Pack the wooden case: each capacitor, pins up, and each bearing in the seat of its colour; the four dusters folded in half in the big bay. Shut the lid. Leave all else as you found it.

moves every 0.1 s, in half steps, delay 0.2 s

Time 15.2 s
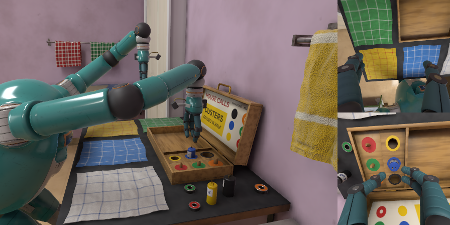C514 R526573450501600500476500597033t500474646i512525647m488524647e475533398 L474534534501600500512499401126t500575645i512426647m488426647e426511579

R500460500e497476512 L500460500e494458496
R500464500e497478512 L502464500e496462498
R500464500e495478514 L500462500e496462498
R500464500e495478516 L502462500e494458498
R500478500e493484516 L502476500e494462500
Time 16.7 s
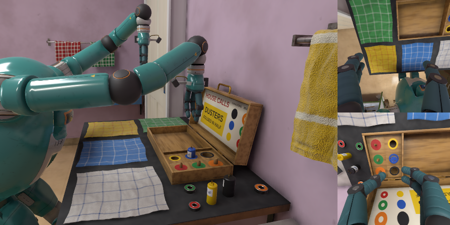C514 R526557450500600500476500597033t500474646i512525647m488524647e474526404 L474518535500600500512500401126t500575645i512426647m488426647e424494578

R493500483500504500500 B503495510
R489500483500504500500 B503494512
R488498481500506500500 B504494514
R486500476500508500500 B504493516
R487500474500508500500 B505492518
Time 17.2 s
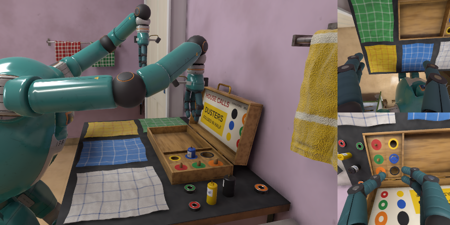C514 R526557449500600500476500597033t500474646i512525647m488524647e478528400 L474518536500600499515499401126t500575645i512426647m488426647e422494578

R485500472500508502500e495500461 B506491519
R482500469500508502500e496496459 B506490521
R483500469500508500500e496500459 B506490522
R481498468500508500500e496504463 B506490523
R482500468500510500500e495502460 B506489523
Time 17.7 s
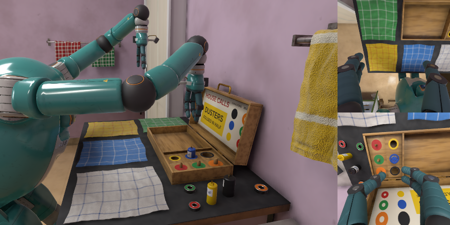C514 R526557449500600500477500597033t500474646i512525647m488524647e486529394 L471518540500600499523499403126t500575645i512426647m488426647e416494577

R480500467500510500500e495500458 B507489523
R481502465500510502500e494504462 B507489523
R481498467500510502500e493500461 B506489523
R480500468500508500500 B506489523
R480500469500508500500 B506490522
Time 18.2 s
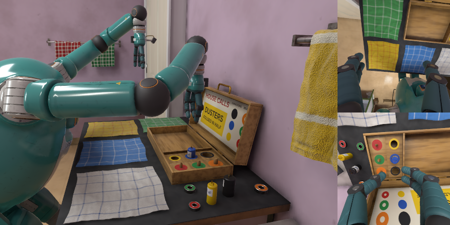C514 R527557449500600500477500597033t500474646i512525647m488524647e495529389 L468518543500600499531499405126t500575645i512426647m488426647e410494576

R483498472500508500500 B506491521
R486500472499508502500 B506491520
R486500474499508502500 B506491519
R485500476500508500500 B505492517
R487500478500506500500 B504493515
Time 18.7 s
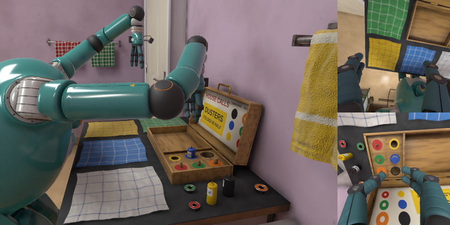C514 R527557448500600500477500597033t500474646i512525647m488524647e503530386 L465518547500600499539499408126t500575645i512426647m488426647e405495574

R488500482500504500500 B503494513
R491500486500504500500 B503495512
R492500488502504501500 B503496509
R495500491 B502497507
R498500495500502500500 B501498504
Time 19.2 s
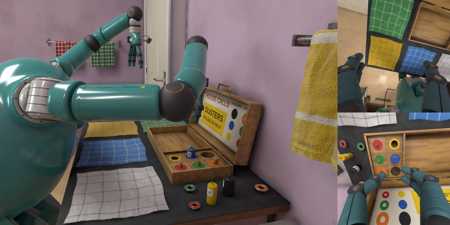C514 R526557449500600500476500597033t500474646i512525647m488524647e508531384 L463518548500600500543499410126t500575645i512426647m488426647e402494573

R499498497
hold
R500500500
hold
hold
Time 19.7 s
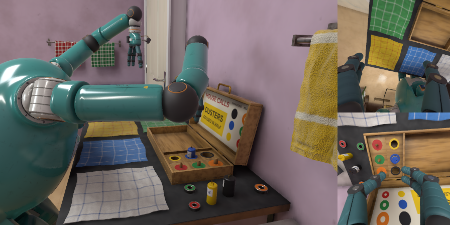C514 R527557448500600500477500597033t500474646i512525647m488524647e508531384 L463518549500600500544499410126t500575645i512426647m488426647e401494573

R501504487t500498500i500502500m500502500
R504508476t500495500i500505500m500505500e493490471
R507512459m500505500e487478451
R508514447e479468438
R508516442e474468434
R509516440e473474438
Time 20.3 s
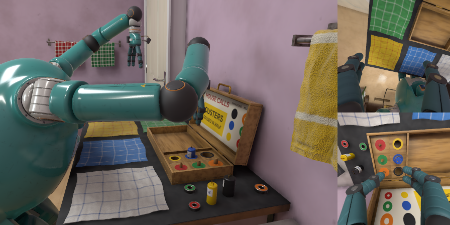C514 R528559442500600500477500597042t500470646i512529647m488529647e506527374 L463518549500600499544499410126t500575645i512426647m488426647e401495573

R509522440e474490445
R510514441
R510520441
R510518441
R509516440
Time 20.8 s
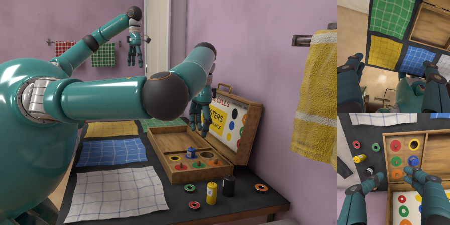C514 R530564426500600500477500597043t500469646i512530647m488530647e498523359 L463518549500600500544499410126t500575645i512426647m488426647e401494573

R508516442
R508518442
R510518441
R510520443
R509524445
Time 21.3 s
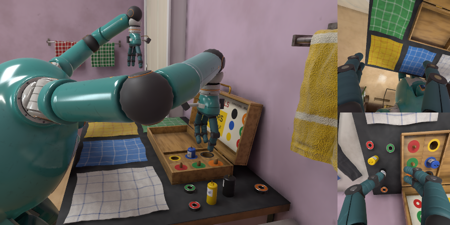C514 R532569410500600500477500597043t500469646i512530647m488530647e490521348 L463518549500600500544499410126t500575645i512426647m488426647e401494573

R507530449
R507536455
R504536465
R503534473
R502526481
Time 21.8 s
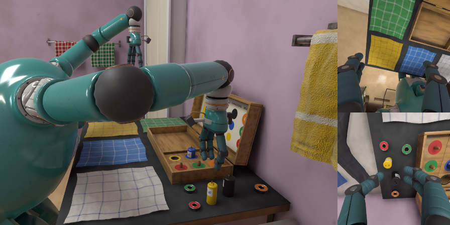C514 R534577396500600500476500597043t500469646i512530647m488530647e483518341 L463518549500600500544499410126t500575645i512426647m488426647e401494573

R501518487
hold
R501502498
hold
hold
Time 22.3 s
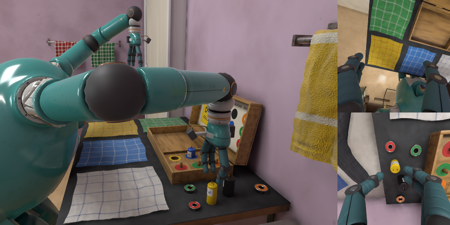C514 R535582392500600500476500597043t500469646i512530647m488530647e481518340 L463518549500600500544500410126t500575645i512426647m488426647e401494573

R500504500t500503499i500497499m500498499
R500510500t500506498i500494498m500495499
R500516500t500502500i500498500m500499500
R499520502t500499501i500501501
R499522502i500502501
R501522503
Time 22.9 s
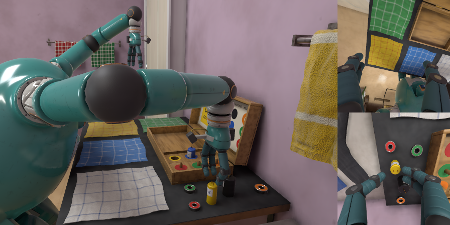C514 R535585392500600500477500597038t500472645i512527647m488527646e482519340 L463518549500600500544500410126t500575645i512426647m488426647e401494573

R501522503
R499522502
R500520500
R500516500
R500510500
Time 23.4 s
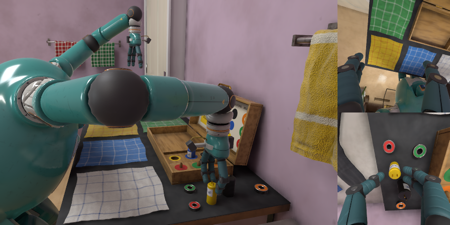C514 R535591392500600500476500597040t500471646i512528647m488528646e483521340 L463518549500600500544500410126t500575645i512426647m488426647e401494573

R500506500
R500504500
hold
hold
hold
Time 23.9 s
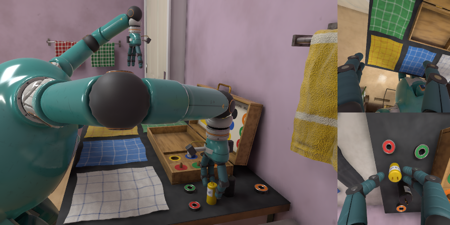C514 R535593392500600500476500597040t500471646i512528647m488528646e483521340 L463518549500600500544500410126t500575645i512426647m488426647e401494573

Rt500506500i500494500m500495500
hold
Rt500506500i500494500
Rt500506500i500494500m500495500
Rt500506500i500494500m500495500
Rt500506500i500494500
Rt500501499i500499499m500495500
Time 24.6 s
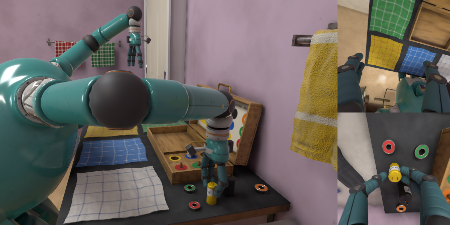C514 R535593392500600500476500597025t500479646i512520647m488522646e483521340 L463518549500600500544500410126t500575645i512426647m488426647e401494573

Rt500500499i500499499m500495500
hold
Rm500498500
Rt500506498i500496499m500498499
Rt500511497i500492498m500495498
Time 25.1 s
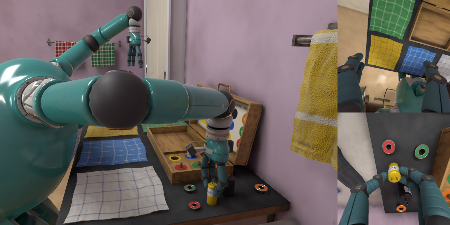C514 R535593392500600500476500597021t500479646i512519647m488516647e483521340 L463518549500600500544500410126t500575645i512426647m488426647e401494573

Rm500494498
Rt500509497
Ri500491497m500493498
Rt500509497
hold
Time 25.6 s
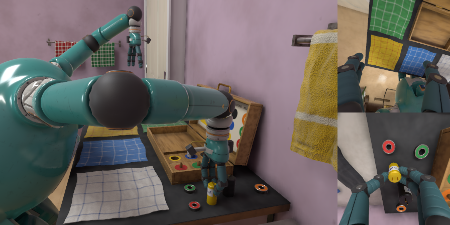C514 R535593392500600500476500597018t500482645i512518647m488516646e483521340 L463518549500600500544500410126t500575645i512426647m488426647e401494573

Rm500493497
Rt500510496
R500494500i500491497m500492497
R500482500
R500464500t500511496i500490497
